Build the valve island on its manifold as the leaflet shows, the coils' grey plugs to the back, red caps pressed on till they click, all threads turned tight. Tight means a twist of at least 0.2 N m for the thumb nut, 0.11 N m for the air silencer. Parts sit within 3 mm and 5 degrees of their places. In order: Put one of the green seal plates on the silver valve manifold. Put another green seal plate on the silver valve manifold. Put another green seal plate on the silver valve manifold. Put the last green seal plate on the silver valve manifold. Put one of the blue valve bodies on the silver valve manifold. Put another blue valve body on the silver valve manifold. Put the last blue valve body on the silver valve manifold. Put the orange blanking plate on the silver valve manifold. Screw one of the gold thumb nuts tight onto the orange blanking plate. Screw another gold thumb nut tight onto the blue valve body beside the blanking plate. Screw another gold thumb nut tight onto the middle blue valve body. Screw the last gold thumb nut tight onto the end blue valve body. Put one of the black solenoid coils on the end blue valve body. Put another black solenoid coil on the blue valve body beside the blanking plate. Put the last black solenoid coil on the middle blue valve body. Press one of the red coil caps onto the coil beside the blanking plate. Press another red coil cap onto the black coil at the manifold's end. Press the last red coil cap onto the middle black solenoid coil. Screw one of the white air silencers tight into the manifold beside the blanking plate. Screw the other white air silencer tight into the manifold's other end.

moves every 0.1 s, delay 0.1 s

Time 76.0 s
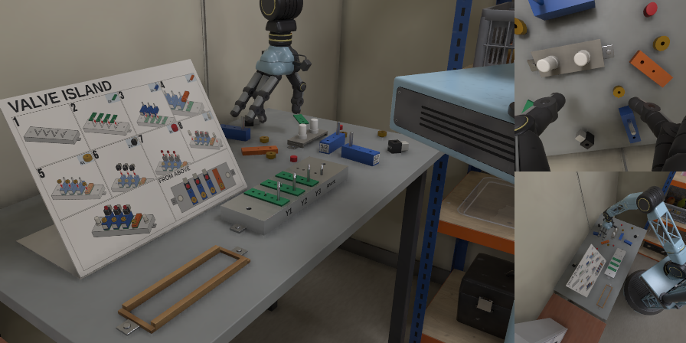C523 R520594572499600501420500440092t500436676i530625657m500551678r470624657e566438508

R515497509500517500500t500509500m500489500
R514498508500517500500t500509500m500489500
R514498508500517500500t500509500m500489500e497499498
R515499508500517500500t500510500m500488500
R515499508500517500500t500511500m500489500
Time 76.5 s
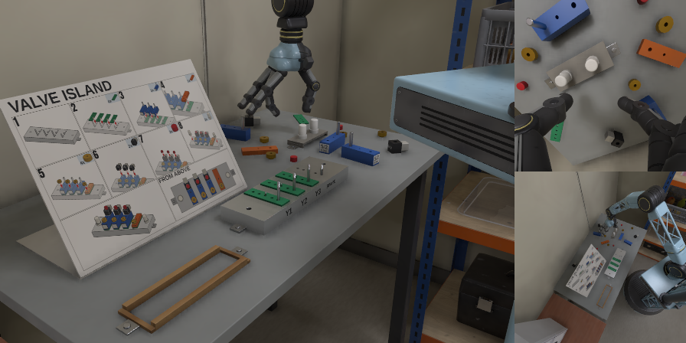C523 R527593576499600501406499467062t500448676i530625657m500534678r470624657e566437508

R516500507500517500500t500512500m500495500
R516500508499517500500t500512500m500496500
R515500507499516500500t500512500
R515500508500517500500t500512500
R515500508500517500500t500503499i500500501m500494498
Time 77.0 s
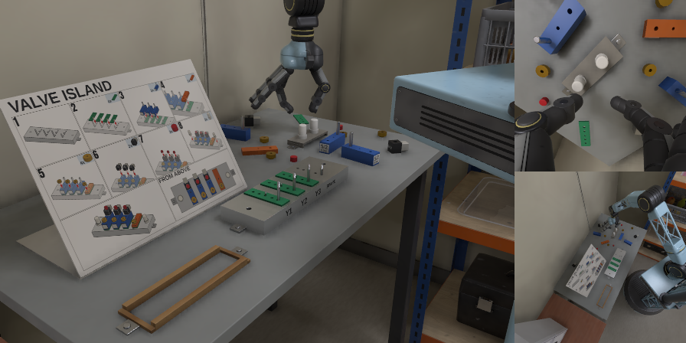C523 R535593580499600500400499496037t500464676i530625657m500525678r470624657e567437509

R515500508500517500500t500510497i500495505m500482494r500497502
R516501508500517500500t500502500i500499500m500501500r500500499
R515501507500517500500t500504501r500501499
R515500507500516500500i500504497
R515500508500516500500i500503497
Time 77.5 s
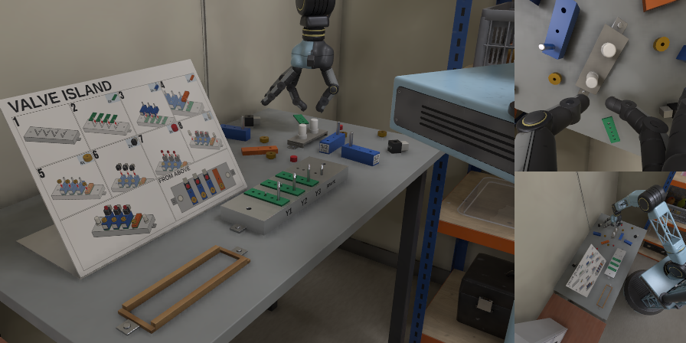C523 R542593583499600500403499526027t500472676i530620661m500522677r470624657e567438509

R515501508500517500500t500501500i500504496
R515501508499517500500
R514501507499517500500
R515501508500517500500e496504501
R515502507500517499500
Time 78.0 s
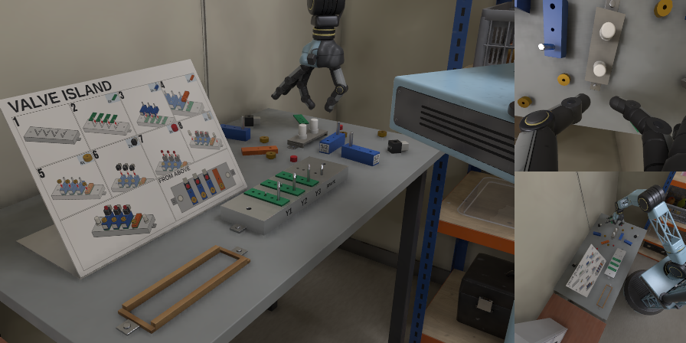C523 R550593587499600500415499553028t500473676i530624657m500525678r470625657e567439511

R515503507500517499500
R515503507500517500500
R516503508500517500500
R514503508500516500500
R513505507500516500500
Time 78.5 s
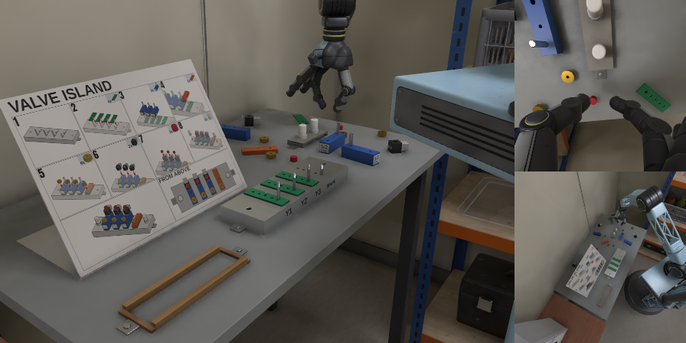C523 R557595591500600500435500576028t500473676i530625657m500525678r470625657e566442512

R512506506500516500500
R512507506500515500500
R511507506500513500500
R508507504500509500500
R505508502500506500500
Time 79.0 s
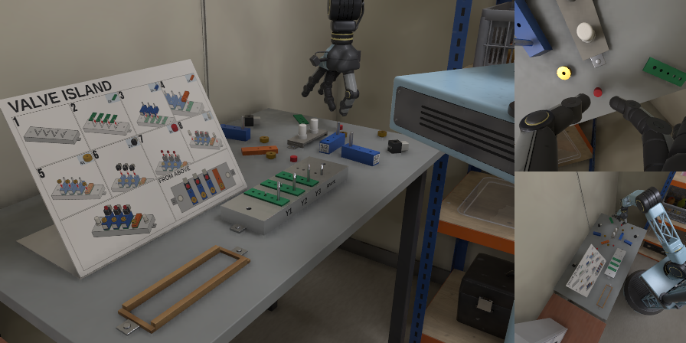C523 R563598594500600500456500590028t500473676i530625657m500525678r470625657e566445515

R502509501500504500500
R503508501500503500500
R502504501
R501501500
hold
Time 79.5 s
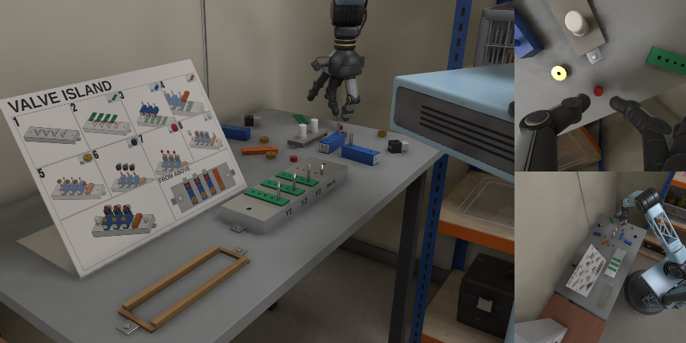C523 R565601595500600500461500592028t500473676i530625657m500525678r470625657e566447516

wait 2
R500506498
R501512497
R501516497
R501514498
R500513499
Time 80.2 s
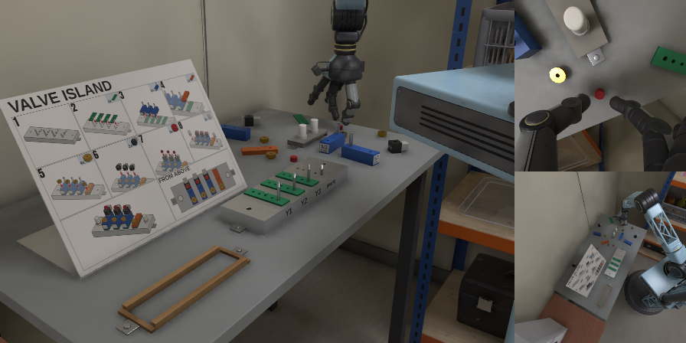C523 R565606594500600500461500592028t500473676i530625657m500525678r470625657e566450518

R500511500t500502500m500499500
R500508500
R500505500t500503499i500498502m500495499r500498502
Rt500504499i500493506m500494499r500494505
Ri500493506r500493506
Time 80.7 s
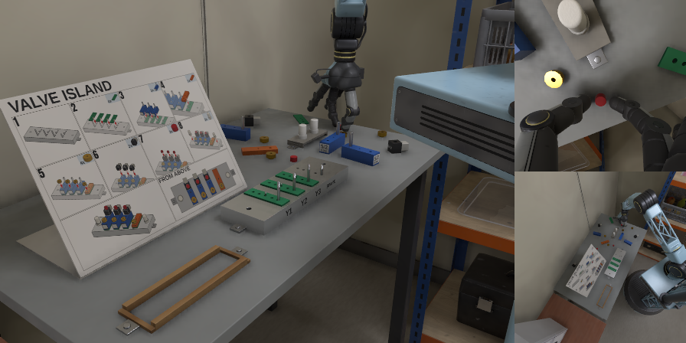C523 R565609594500600499461501592024t500474675i530624658m500522677r470624658e566452519

Rt500504499i500492506m500497499r500493506
Ri500492506m500498499r500493506
Rt500504499i500492506r500495504
R500503501t500504500i500492505r500498501
Ri500494504m500499500
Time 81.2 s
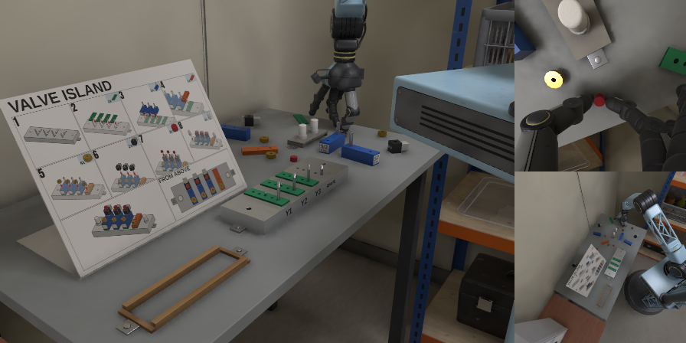C523 R565610594500600499461501592018t500476675i530612667m500518676r470614666e566452519

Ri500495503r500499500
Rm500499500r500495503
Rm500499500r500494504
Rt500503499r500493504
Rm500499500
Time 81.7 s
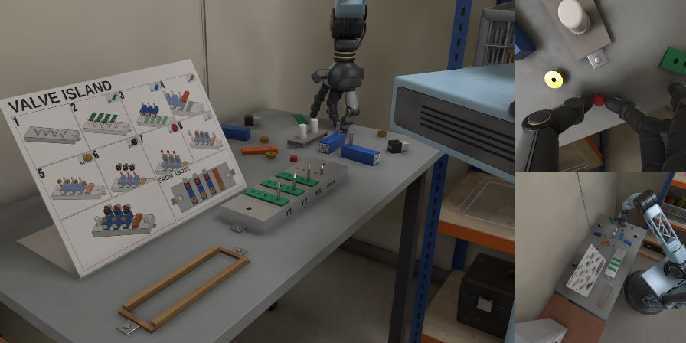C523 R565610594500600499461501592016t500477675i530606671m500517676r470609669e566452519

hold
Rt500503500
hold
hold
R500501501
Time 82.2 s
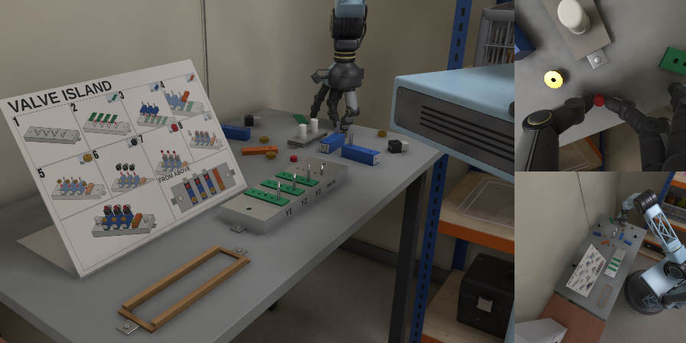C523 R565610594500600499461501592015t500478675i530606671m500517676r470605671e566452519

R501500500m500498500
R506500494
R511500487
R514500483t500502500m500496499e504490495
R512500485
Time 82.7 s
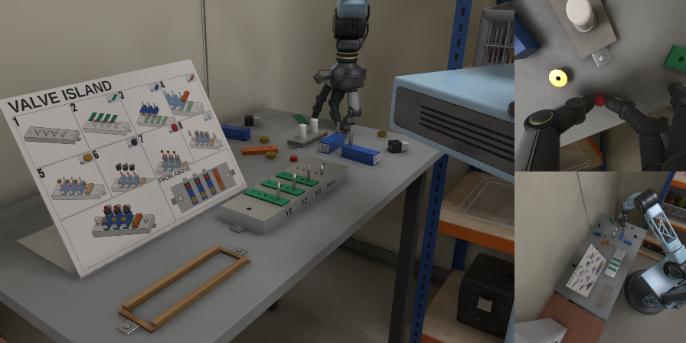C523 R567609591500600500461500592014t500479675i530606671m500517677r470605671e567449518

R507501490
Rt500502500
hold
Rm500496499
R501502500
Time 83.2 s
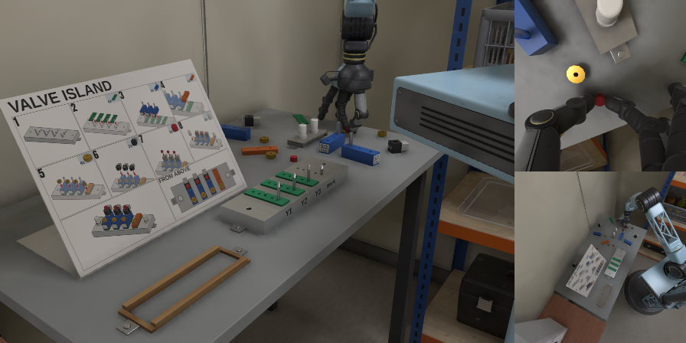C523 R570609587500600500461500592013t500480675i530606671m500517677r470605671e568448517

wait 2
R500501500m500497499
R500500500t500499500m500499500
Rm500501500
R501498500t500499500
R500494500t500499500m500501500
R500489500t500498500m500502500
R500487500t500497500m500503500
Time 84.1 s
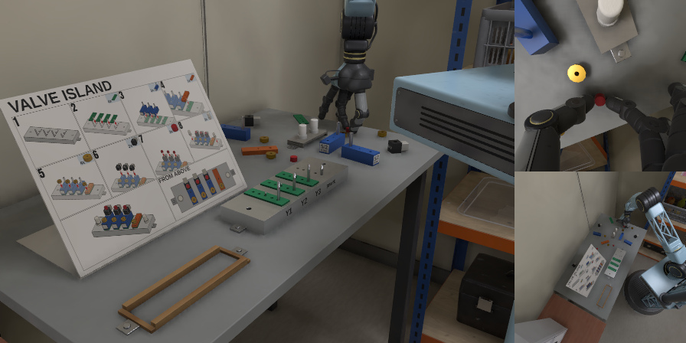C523 R570608587500600500461500592016t500479676i530606671m500519677r470605671e568446516

R500488500i500504497r500505497
R500493500t500498500i500511492m500502500r500512492
Rt500498500i500514490m500502500r500513491
Ri500513491r500512492
Rr500508494
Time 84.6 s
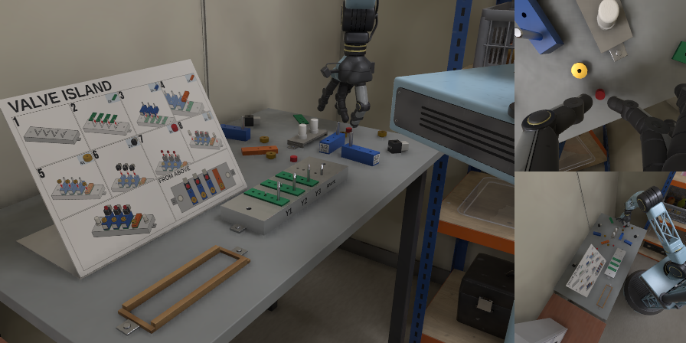C523 R570604587500600500461500592023t500476676i530617663m500522677r470616663e568444515

Ri500505496r500506495
Rt500496502m500504502r500502498
Rt500480506m500520505r500505496
Rt500456507m500543506
Rt500442500m500552501r500503497
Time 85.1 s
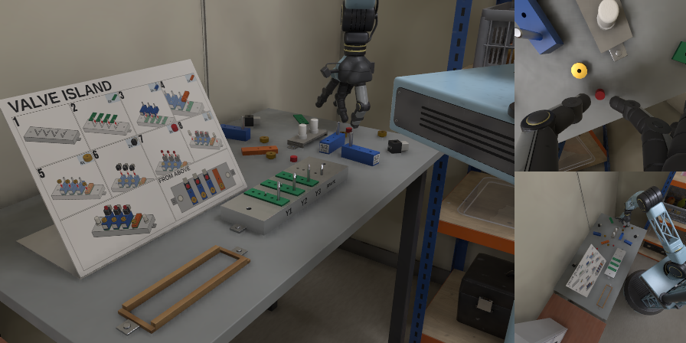C523 R570604587500600500461500592046t500465680i530624658m500534681r470623659e568444515

Rt500453496m500548495
Rt500472494
Rt500483494
hold
Rt500495498
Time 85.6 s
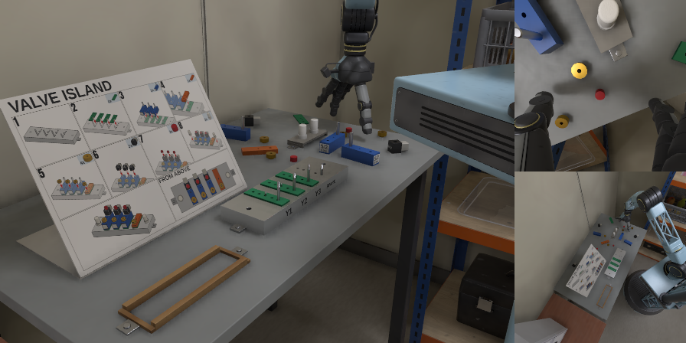C523 R570604587500600500461500592152t500410677i530624657m500589679r470625657e568444515

R500498501t500502499m500497500
R499495501500501500500t500507500m500494500
R498492502500502500500t500509500m500491500
R498492502500503500500t500510499m500490499
R497492503500504500500t500510499m500490499
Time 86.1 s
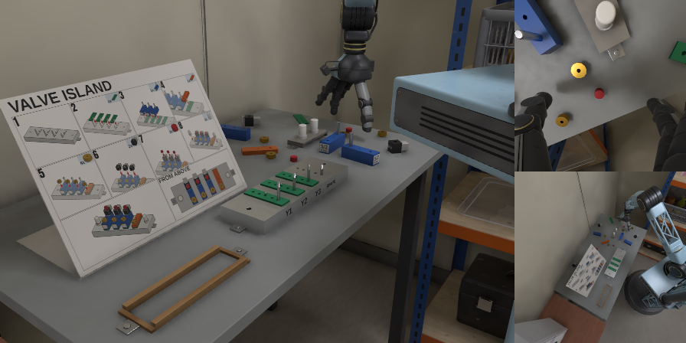C523 R570602588500600500463500593142t500416676i530624657m500581679r470625657e568443514

R496493503500505500500t500508499m500490499
R494492504500507500500t500507500m500490500
R494493506500511500500t500506500m500489500
R493493507500513500500t500507500m500489500
R492494507500513500500t500507500m500489500
